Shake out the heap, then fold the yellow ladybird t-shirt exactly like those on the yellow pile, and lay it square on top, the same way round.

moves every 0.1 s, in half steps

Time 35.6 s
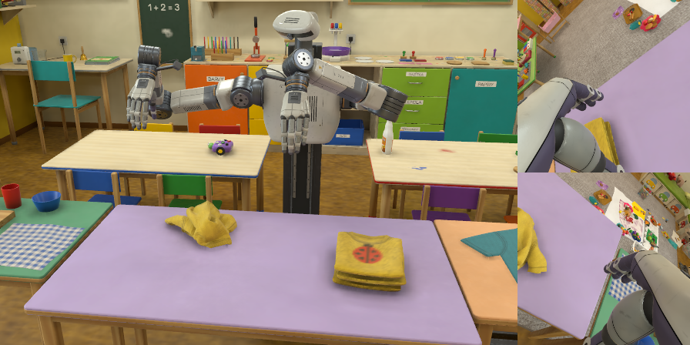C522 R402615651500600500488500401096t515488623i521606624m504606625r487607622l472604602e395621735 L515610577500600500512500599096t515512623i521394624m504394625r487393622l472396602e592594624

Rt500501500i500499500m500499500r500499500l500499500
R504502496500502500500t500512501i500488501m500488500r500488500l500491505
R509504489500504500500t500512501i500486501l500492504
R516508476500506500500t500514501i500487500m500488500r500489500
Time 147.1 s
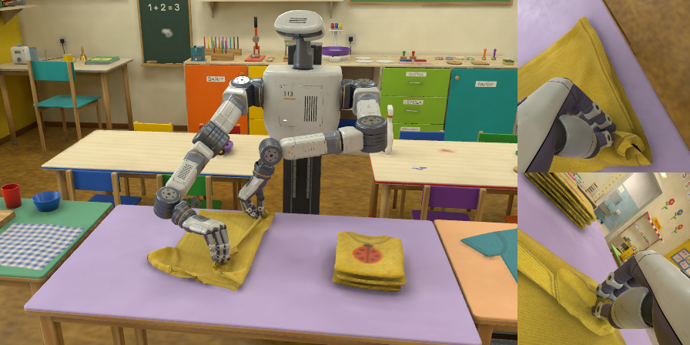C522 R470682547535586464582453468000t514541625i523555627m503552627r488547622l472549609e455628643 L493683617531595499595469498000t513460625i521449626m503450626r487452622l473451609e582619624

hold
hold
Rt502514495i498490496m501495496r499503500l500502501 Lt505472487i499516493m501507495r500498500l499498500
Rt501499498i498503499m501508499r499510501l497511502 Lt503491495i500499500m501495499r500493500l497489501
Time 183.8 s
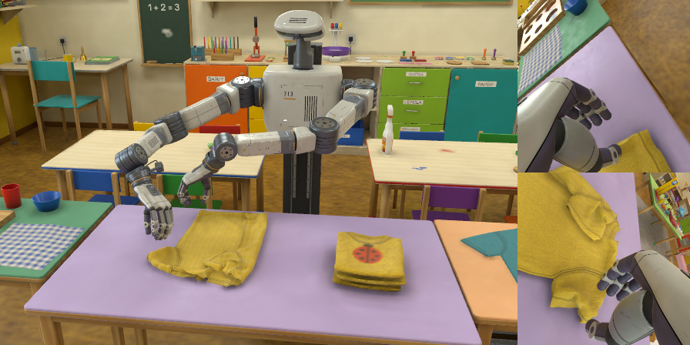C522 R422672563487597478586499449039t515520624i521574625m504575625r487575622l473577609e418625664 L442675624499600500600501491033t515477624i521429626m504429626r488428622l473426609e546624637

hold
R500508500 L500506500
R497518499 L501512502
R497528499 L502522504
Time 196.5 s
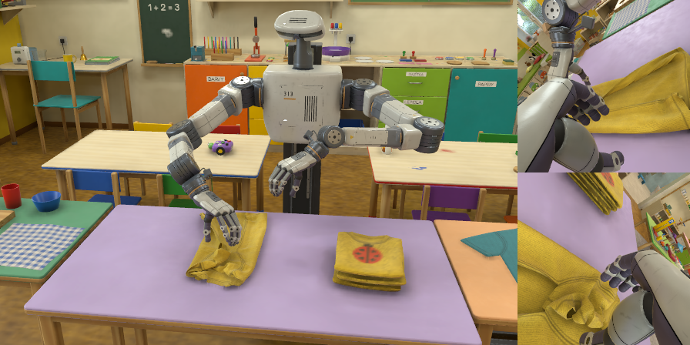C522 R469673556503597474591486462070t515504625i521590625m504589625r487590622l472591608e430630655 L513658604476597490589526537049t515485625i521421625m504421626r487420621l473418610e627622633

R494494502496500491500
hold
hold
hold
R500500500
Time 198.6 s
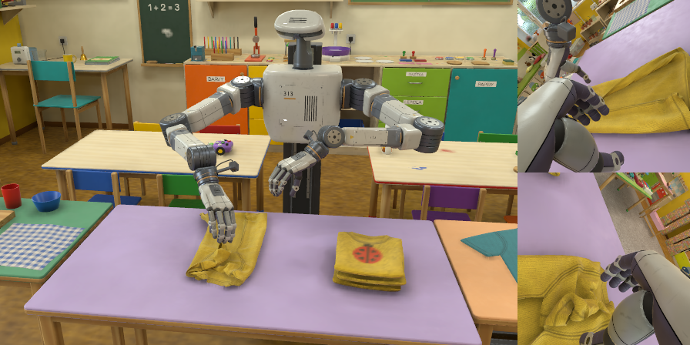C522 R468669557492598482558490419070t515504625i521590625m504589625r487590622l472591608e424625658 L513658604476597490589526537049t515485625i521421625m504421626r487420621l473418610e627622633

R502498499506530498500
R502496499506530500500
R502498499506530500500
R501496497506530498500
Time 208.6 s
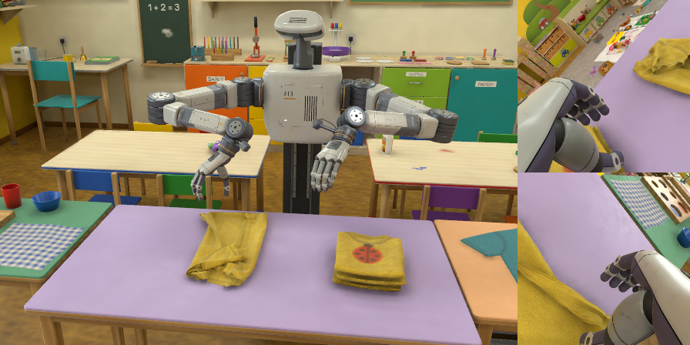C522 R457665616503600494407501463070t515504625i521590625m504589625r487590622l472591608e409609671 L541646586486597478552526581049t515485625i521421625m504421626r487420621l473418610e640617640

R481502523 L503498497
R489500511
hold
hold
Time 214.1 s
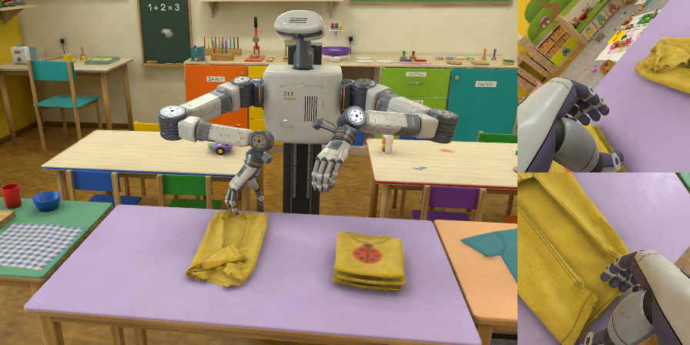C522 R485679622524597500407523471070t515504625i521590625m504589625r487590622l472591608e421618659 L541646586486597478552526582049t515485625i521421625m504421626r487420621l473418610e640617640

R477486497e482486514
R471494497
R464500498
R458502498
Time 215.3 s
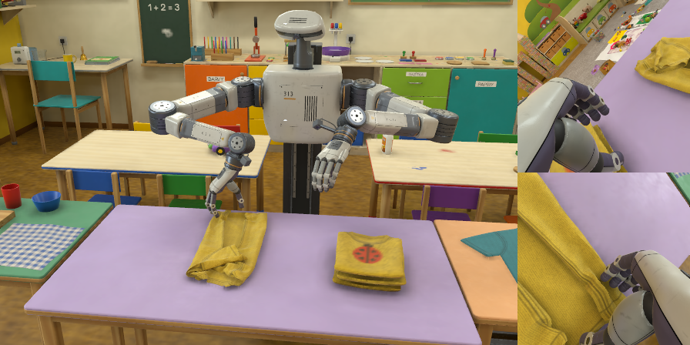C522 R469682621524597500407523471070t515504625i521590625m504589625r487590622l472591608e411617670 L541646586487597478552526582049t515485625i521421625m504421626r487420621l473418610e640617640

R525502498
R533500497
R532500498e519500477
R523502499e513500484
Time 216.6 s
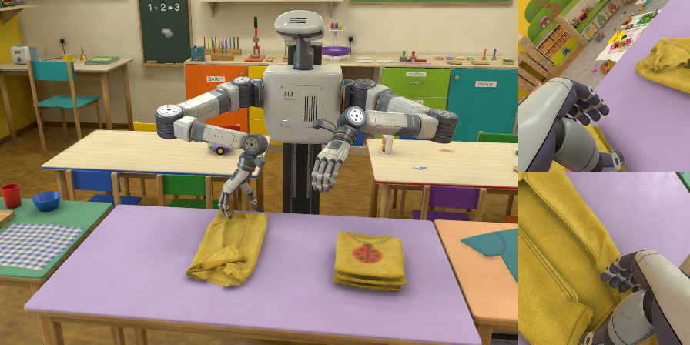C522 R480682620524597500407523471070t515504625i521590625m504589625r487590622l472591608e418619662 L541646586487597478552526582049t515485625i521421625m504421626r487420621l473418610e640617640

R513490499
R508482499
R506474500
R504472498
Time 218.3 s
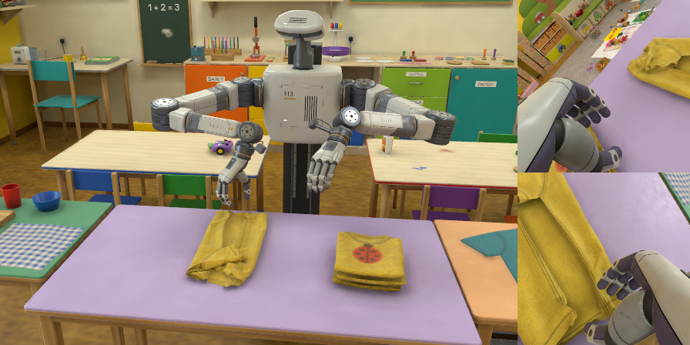C522 R476672621521598502414519453043t515517624i521575625m504575625r488577622l472578610e413613667 L537648590487597482552522583041t515481624i521425625m504425625r487424621l473422610e637618638

R470486506493472505500t500506500i500497500m500498500 L477512523506500500500
R472488505495470504500t499499500i500502500m500501500 L476512521507500501500
R474488505495470504500 L474514522
R476490506494470502500 L474514522504500500500
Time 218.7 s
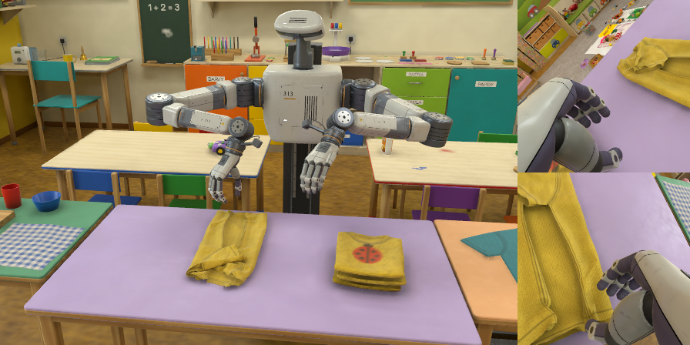C522 R470670622517599502425514435041t515519624i521575625m504575625r488577622l472578610e407610675 L533650594486598486551519584041t515481624i521425625m504425625r487424621l473422610e634619636

R479492507493472503500t500499500 L473514524506500500500
R479494507493472503500 L475514523506500500500
R483494505494470502500 L473516524504500500500
R487496505494470502500 L473518524505500502500
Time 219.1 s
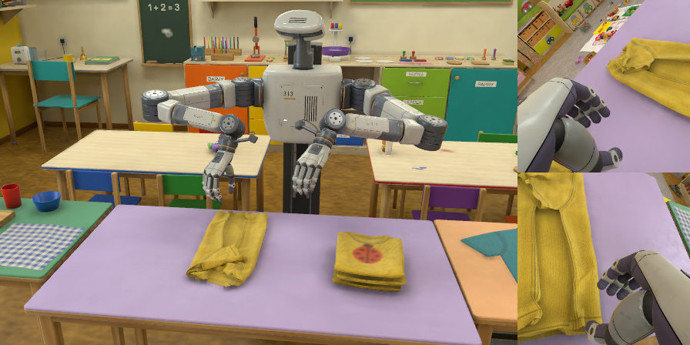C522 R466668623515599500440509421042t515518624i521575625m504576625r488577622l472578610e402610684 L527653599486599490551516584041t515481624i521425625m504425625r487424621l473422610e629621634

R492498506494470502500 L471518525505500502500
R495498504494470500500 L471516525504500500500
R495500504494470500500 L470516526504500500500e471506488
R496500506494472500500 L468518527504498500500e471508488
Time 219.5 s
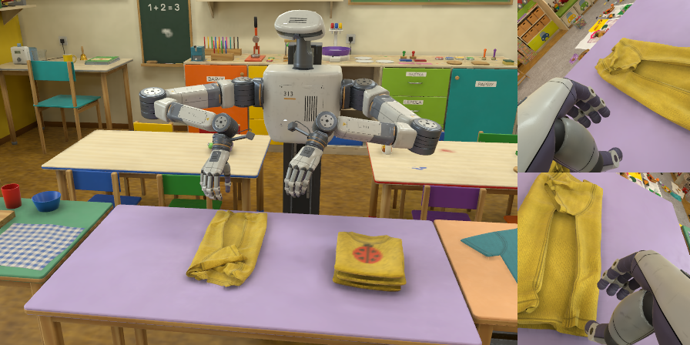C522 R465668624514599499458505410042t515518624i521575625m504576625r488577622l472578610e398610692 L521657604485599493551513585041t515481624i521425625m504425625r487424621l473422610e624624632

R496502506494472500500 L468520527504498500500e469510489
R498502505494470500500 L469522528504498500500
R498504505494470500500 L466522527504498500500
R499504507494470500500 L464520528505498502500
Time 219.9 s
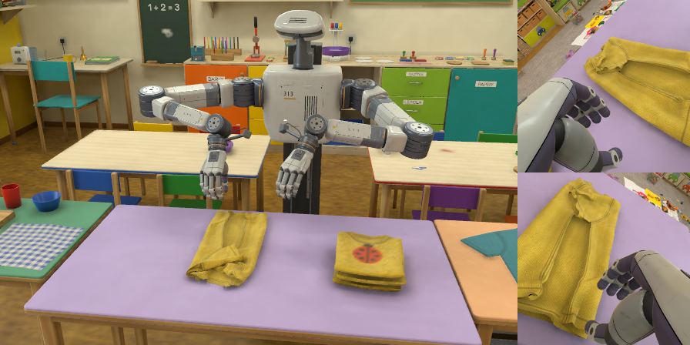C522 R464668625513599498475501403042t515518624i521575625m504576625r488577622l472578610e396610699 L516660609485599496550511586041t515481624i521425625m504425625r487424621l473422610e618626630

R499504507493470499500 L464522528
R499504507495470498500 L465524530503498501500
R499506507495472498500 L463524531503496501500
R497508508495472498500 L462524529504496500500
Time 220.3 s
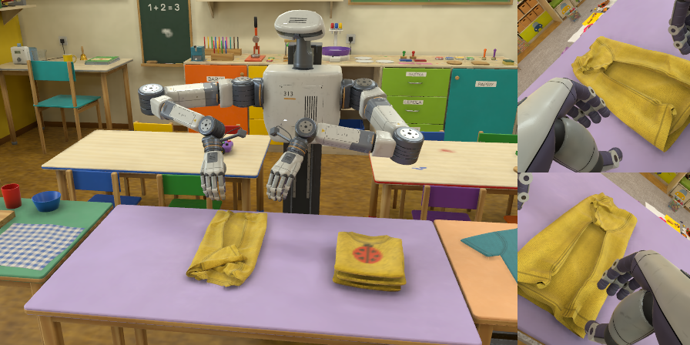C522 R464669626515599497498497400042t515518624i521575625m504576625r488577622l472578610e394610706 L507666616484599498548509587041t515481624i521425625m504425625r487424621l473422610e610631629

R499508507495472498500 L462524529504496500500
R499508507495474498500 L465522525e462514497
R500508506497478499500 L471520523503498501500e469510498
R500506504497484499500 L477516518
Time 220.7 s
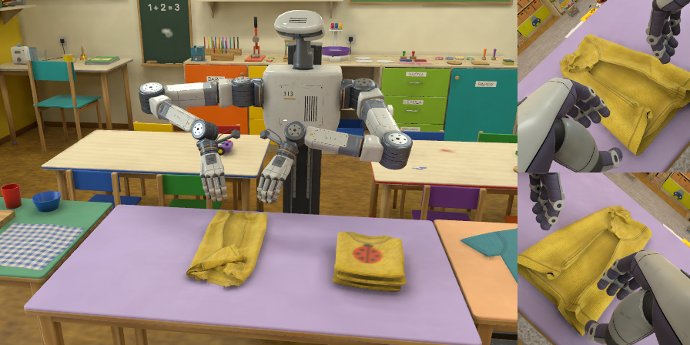C522 R464671628516599496515494401042t515518624i521575625m504576625r488577622l472578610e394610711 L501670621484599500547508588041t515481624i521425625m504425625r487424621l473422610e602634628

R501504502497488499500 L482512514501498502500
R499504503499492498500 L489508509
L493504505
R500500500500498500500
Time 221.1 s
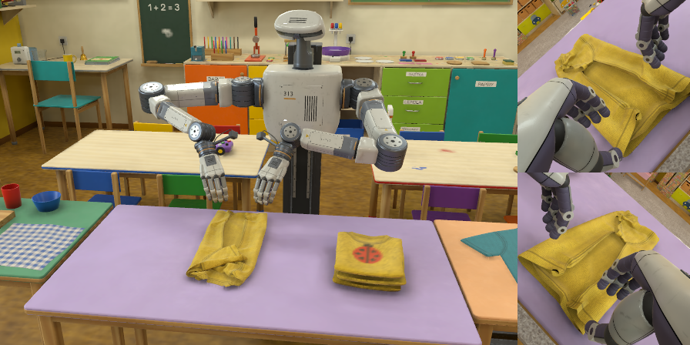C522 R464672628517598497522493403042t515518624i521575625m504576625r488577622l472578610e393609713 L497672624483599500545508589041t515481624i521425625m504425625r487424621l473422610e599636629

hold
hold
hold
R501508502 L500508500
R501518502 L498518501
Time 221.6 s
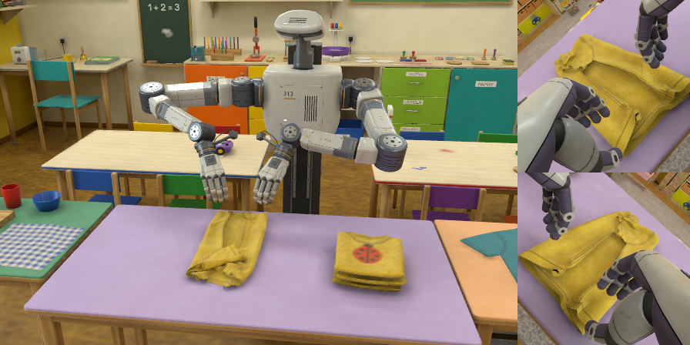C522 R464672628517598496523492403042t515518624i521575625m504576625r488577622l472578610e393610712 L497672624483599500545508589041t515481624i521425625m504425625r487424621l473422610e599636629

R502528504 L498528501
R503534501 L496532500
R503536501 L498536501
R502538504 L498538501
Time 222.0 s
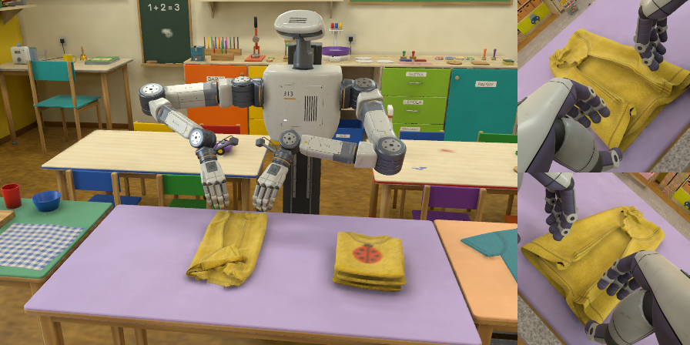C522 R464678629517598497523493403042t515518624i521575625m504576625r488577622l472578610e394611711 L497679624483599500546507589041t515481624i521425625m504425625r487424621l473422610e599639630

R502536504e501504491 L498538501
R502536504e504506488 L498534501
R503530501e501506491 L496530502
R501524502e501506493 L497524499
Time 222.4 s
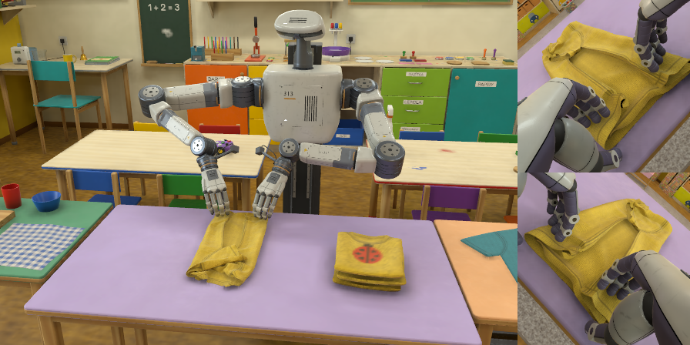C522 R465686629517598497523493403042t515518624i521575625m504576625r488577622l472578610e394613709 L496686624483599500546508589041t515481624i521425625m504425625r487424621l473422610e599643632

R500512500 L498514501
hold
R501504502r500499500 L501504502502500499500
Lt500501500
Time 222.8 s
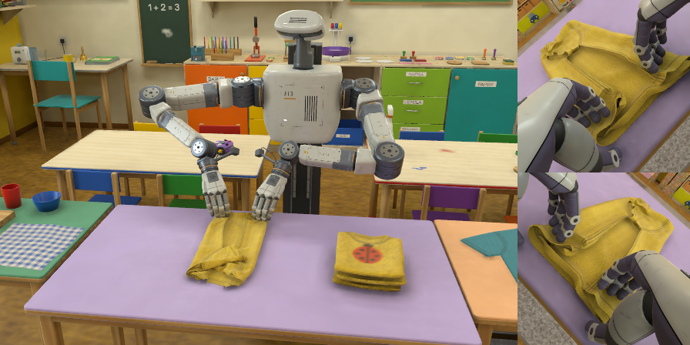C522 R465687629517598496523492403042t515518624i521575625m504575625r488576622l472578610e394613709 L496687624483599500545508589041t515481624i521425625m504424625r487424621l473422610e598644632

hold
Rr500499499
Rt500505500i500496500m500496500r500494500l500497500 Lt500496500i500504500m500505500r500505500l500503500
R502504499r500495500 L498504501
Ri500496500m500496500r500495500l500497500 L496504502t500496500i500504500r500505500l500503500
R504504500t500504500i500496500m500496500r500495500l500496500 L496504502t500497500i500504500m500504500r500505500l500503500
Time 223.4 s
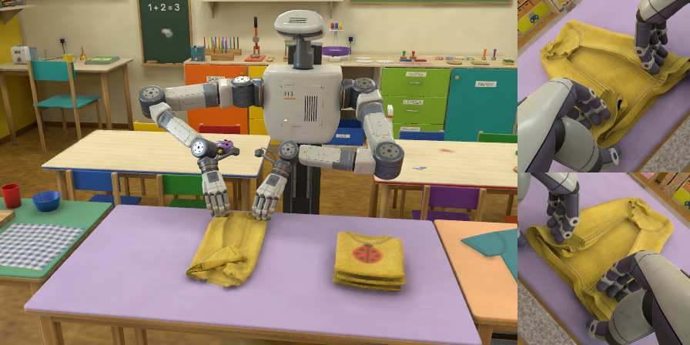C522 R465687629517598496523492403035t515522624i521572625m504572625r488572622l472576610e394613708 L496687624483599500545508589035t515478624i521428625m504428625r487428621l473424610e598644632

Rt500504500i500496500m500496501r500495500 L496504502t500497500i500504500m500504500r500505500l500503500
Rt500504500i500496500r500495500l500496500 L496504502t500497500i500504500m500504500r500505500l500504500
R503504501t500504500i500496500m500496501r500495500l500495500 Lt500496500i500504500m500504500r500505500l500504500
Rt500504500i500496500m500496500r500495500l501495500 Li500504500m500504501r500505500l500505500
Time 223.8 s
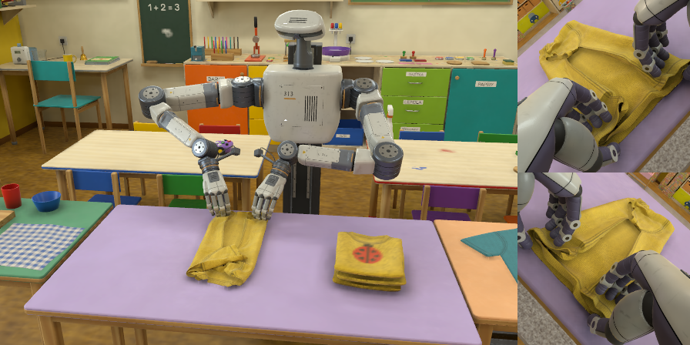C522 R466687629517598496523492403025t515527624i521567625m504567625r487566622l472570610e394613708 L495687624483599500545508589026t515474624i521434625m504433624r487435622l473429610e598644632

Rt500504500i500496500m500495500r500494500l501494500 Lt500496500i500504500r500505500l500505500
Rt500504500i500496500m500496500r500494500l500494500 Lt500496500i500504500m500504500r500505500l500506500
Rt500504500i500496500m500496500r500494500l500494500 Lt500496500i500504500m500505500r500505500l500506500
Rt500504500i500496500m500496501r500494500l500494500 Lt500496500i500504500r500505500l500506500
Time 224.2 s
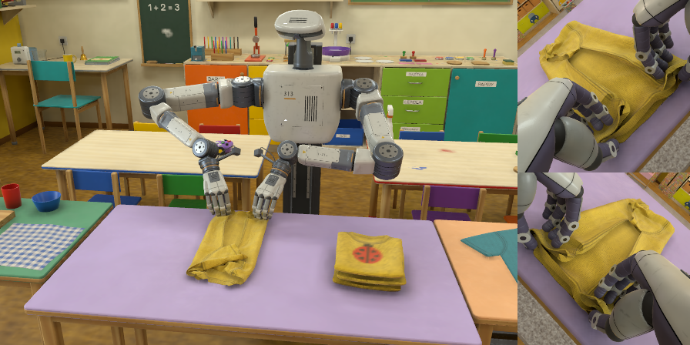C522 R466687629517598496523492403015t515532624i521562625m504562625r487559622l472563610e394613708 L495687624483599500545508589017t515470624i521438625m504437625r487441622l473437610e597644632

Rt500504500i500495500m500496501r500494500l500494499 Lt500496500i500504500m500504500r500505500l500506500
Rt500505500i500495500m500496501r500494499l500494499 Lt500496500i500504500m500504500r500505500l500506500
Rt500505500i500495500m500495500r500493499l500494500 Lt500496500i500505500m500504501r500506500l500506500
Rt499505500i500495500m500495500r500494499 Lt500495500i500505500m500504501r500506500l500506499
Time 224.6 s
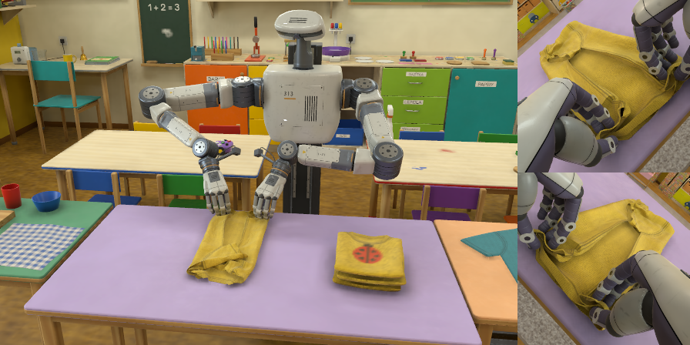C522 R466686629517598496523492403005t516536625i521556626m504556625r487553622l472555609e394613708 L495687624483599500545508589008t516466624i521443625m504442625r487447622l472444610e597644632

Rt499506500i500494500m500495500r500494500l500495500 Lt499495500i500505500m500504501r500506500l500506499
Rt499507499i500494499m500496500l500495500 Lt499494500i500506500m500505500l500505500
Rt500509499i500493498m500501500 Lt499493499i500506499m500500499
Rt500514495i499492497m500497498 Lt500491499i500507498m500499499
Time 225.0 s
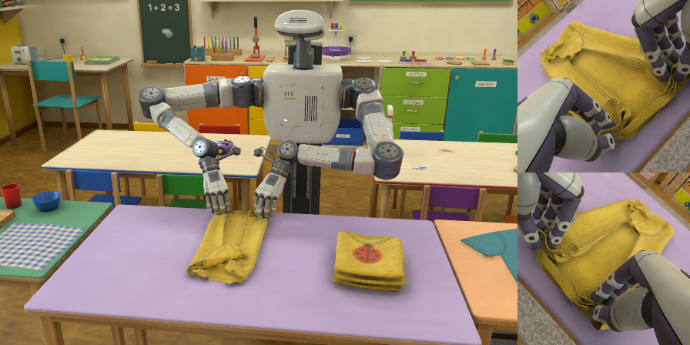C522 R466686629517598496523492403001t515537626i522553626m504554625r487548622l472549610e394613708 L495687624483599500545508589003t515464626i521447626m504444625r487452622l472451609e597644632

Rt502525490i498487495m501494498 Lt500490497m500503499
Rt503535483i497481492m501491496 Lt501480492i499512495m500507498
Lt503470486i498517493m501509497
Rt503534484 Lt503467484i497519491m501509496
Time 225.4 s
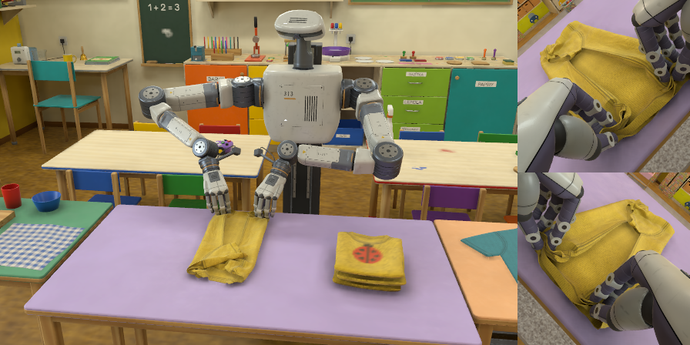C522 R466686629517598496523492403000t516538626i524552626m504553625r487548622l472549609e394613708 L495687624483599500545508589001t517462625i525447626m504445625r487452622l472451609e597644632

Li496519492
hold
hold
Li499521491
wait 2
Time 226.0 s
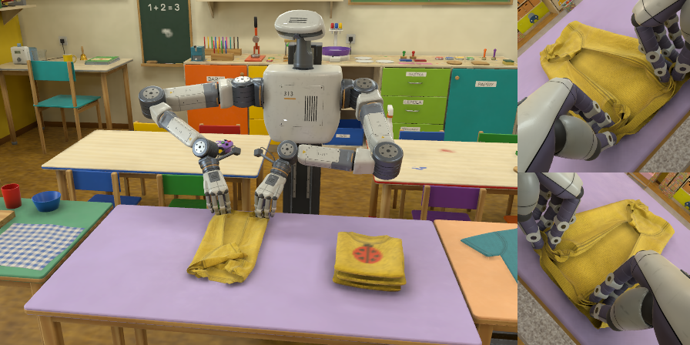C522 R466686629517598496523492403000t516538626i524552626m504553625r487548622l472549609e394613708 L495687624483599500546508589000t515461625i521446627m504446624r487452622l472451609e597644632

R497502503 L501502502
R498496505 L500496504e500492496
R499488507 L500486506
R501478508 L501478508
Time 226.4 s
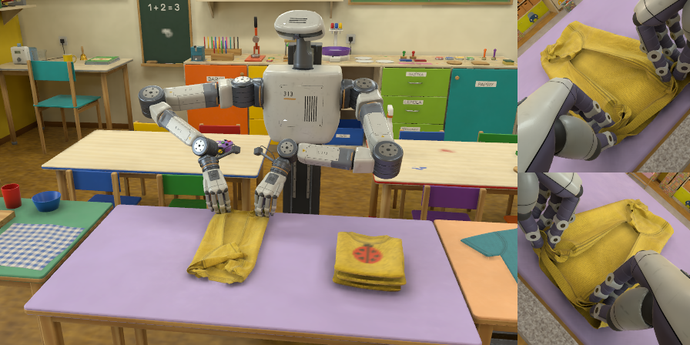C522 R466685630517598497523493403000t516539626i524552626m504553625r487547622l472549609e394613709 L495685625483599501545507589000t515461625i521446627m504446625r487452622l472451609e597643631

R502472510 L500472511
R503472512 L501472513
R501472513 L501472513
R501472513502500499500 L502472514502500499500
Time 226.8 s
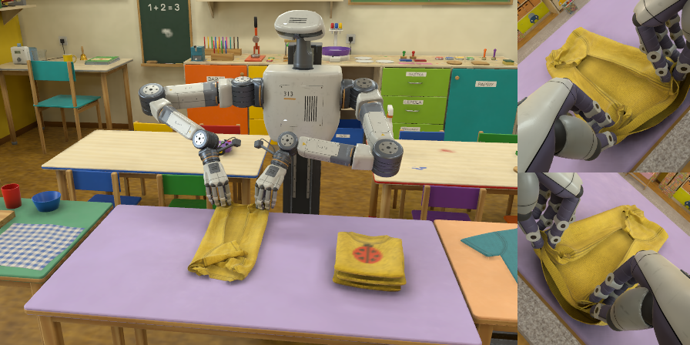C522 R466680632517598497523493403000t516539626i524552626m504554625r487547622l472549609e394611712 L495680627483599501545507589000t515461625i521446627m504446625r487452622l472451609e597641630

R501472513504500500500 L502472514504500498500
R502474514 L502472514504500498500
R504474514504500500500 L501472513504500498500
R501472513504500500500 L501474513504500498500e492482492
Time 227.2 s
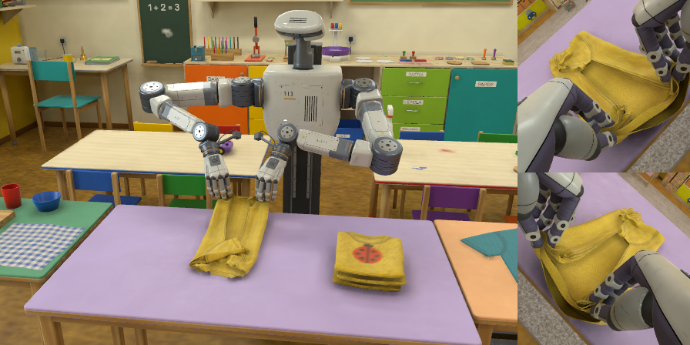C522 R467674635517599499523495403000t516539626i524552626m504554625r487547622l472549609e393610715 L496674630484599503545504589000t515461625i521446627m504446625r487452622l472451609e595639629

R500472511505500502500 L501474513504500498500
R500472511 L502472510503500497500
R502474510503500501500 L502472510503500497500
R502474510503500501500 L500474511504500498500
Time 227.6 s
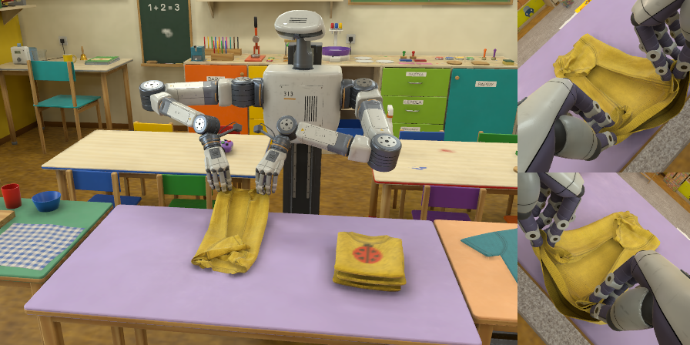C522 R467669637516599501523498403000t516539626i524552626m504554625r487547622l472549609e393608717 L496669632486599505545502589000t515461625i521446627m504446625r487452622l472451609e594635628

R500480506503500501500 L499480509504500498500
R502486506 L500486504
R501494502502500499500
L500498500
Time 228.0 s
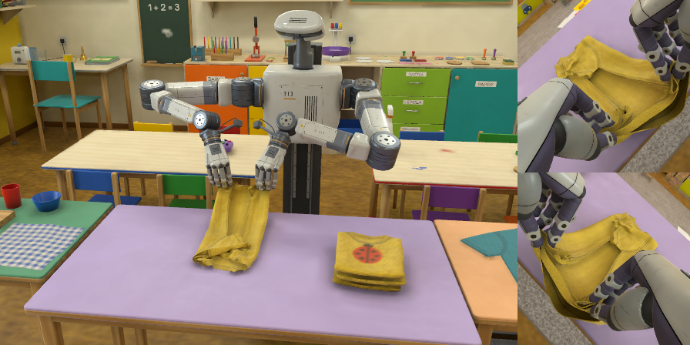C522 R467665638516599503523499403000t516539626i524552626m504554625r487547622l472549609e393608717 L496666634487599507545500589000t515461625i521446627m504446625r487452622l472451609e593634628

hold
hold
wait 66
R500496504503500501500 L502496504504500498500
R500494511505500502500 L502494510506500498500
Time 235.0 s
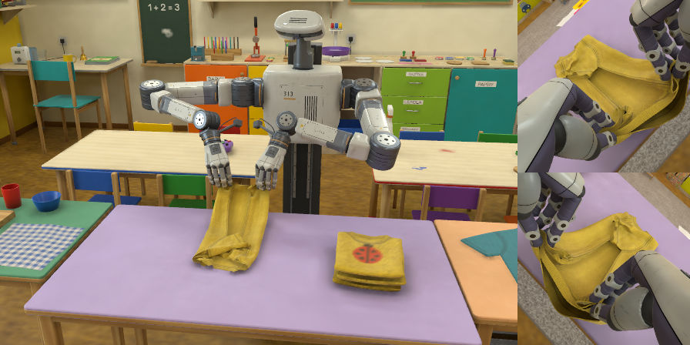C522 R467665639515599504523500403000t516539626i524552626m504554625r487547622l472549609e393608717 L496665634487599508545499589000t515461625i521446627m504446625r487452622l472451609e593634628

R502490514508500503500 L502488516507500497500
R500486515510500502500 L503486518509502496500
R502484514512500502500 L502484516511500495500
R501482513512500502500 L501482513510500494500
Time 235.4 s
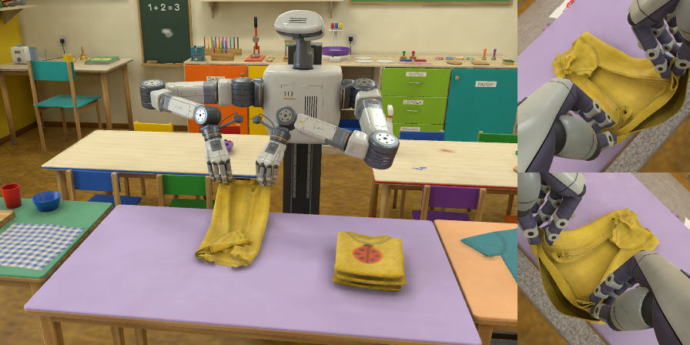C522 R467662642514598511523507403000t516539626i524552626m504554625r487547622l472549609e393607717 L497663638490598514545492589000t515461625i521446627m504446625r487452622l472451609e591633627

R501480508512500502500 L501480508508500494500
R500480506510500502500 L500478506509500496500
R500482506508500503500 L502480506507500497500
R502484504507500501500 L502484504506500498500
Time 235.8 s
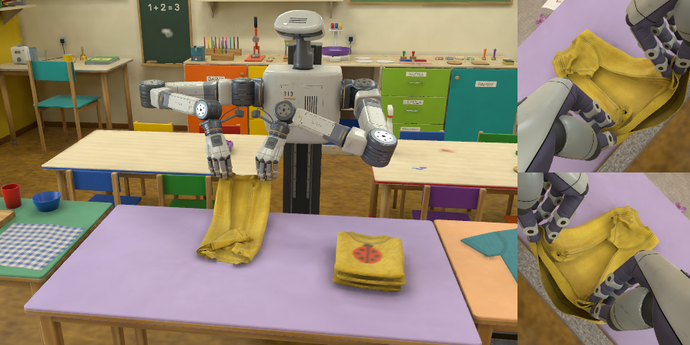C522 R467659644512598516523513403000t516539625i524552626m504554625r487547622l472549609e393606715 L497659639492598519545486588000t515461625i521446627m504446625r487452622l472451609e589631627

R501490502
hold
hold
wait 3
R499498498 L498498496
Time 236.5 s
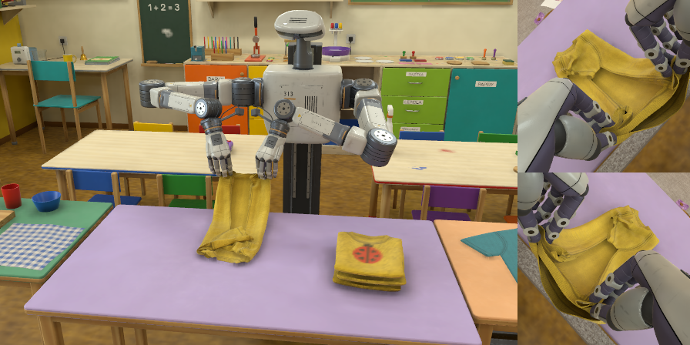C522 R467657644512598518522515404000t516539625i524552626m504554625r487547622l472549609e393606715 L497658639493598521545485588000t515461625i521446627m504446625r487452622l472451609e589630626

R499494492 L499494492
R499490487 L497490488e498484496
R498490484 L498488484
R497486477498500501500 L497486477
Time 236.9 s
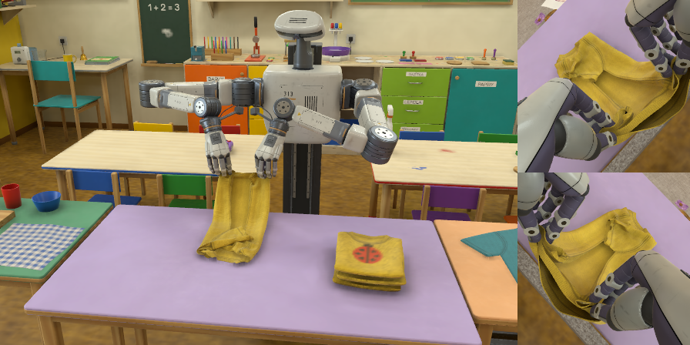C522 R467656641512598518522515404000t516539625i524552626m504554625r487547622l472549609e393606713 L497656637493598521545485588000t515461625i521446627m504446625r487452622l472451609e589628626

R495484474 L497484473
R495482467e504488479 L497482467
R495482463 L495480463498500501500
R496482458 L494482459
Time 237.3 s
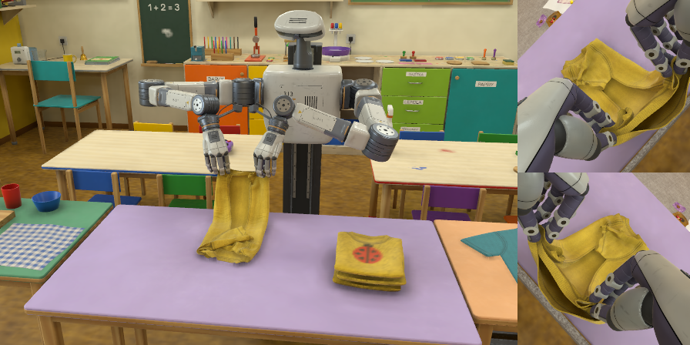C522 R466652634512598518522515404000t516539625i524552626m504554625r487547622l472549609e394604708 L496652630493598520545485588000t515461625i521446627m504446625r487452622l472451609e589626625

R494484459 L495484457
R493484457497500499500 L494484455
R494484455 L494484455498500501500
R494486455 L494486455
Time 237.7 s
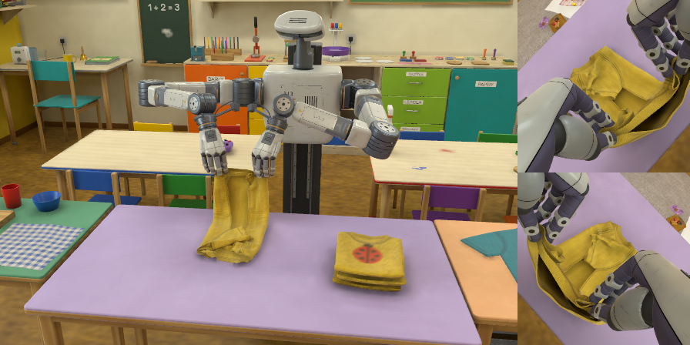C522 R465649626513598517523513404000t516539625i524552626m504554625r487547622l472549609e395603702 L495649621493598519545486588000t515461625i521446627m504446625r487452622l472451609e589624625

R494488455 L494488455
R494490455 L493488453
R494492455498500501500 L493490453498500501500
R494494455 L493494453
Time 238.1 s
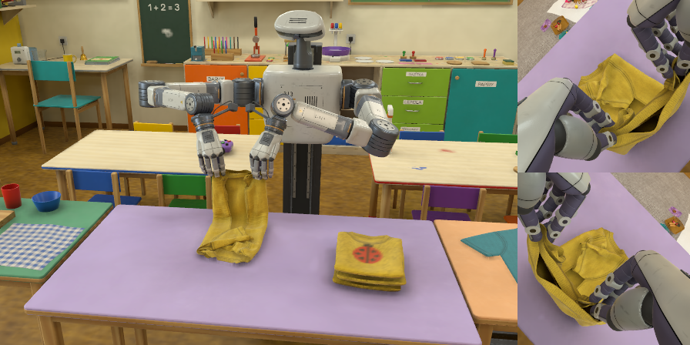C522 R463647616512598516523513403000t516539625i524552626m504554625r487547622l472549609e397602696 L493647611492598519545487588000t515461625i521446627m504446625r487452622l472451609e589622624

R493498453e511492469 L494498455
R493502453e510492472 L494502455
R493504453497500499500e512494471 L493504453498500501500
R493504453 L494506450
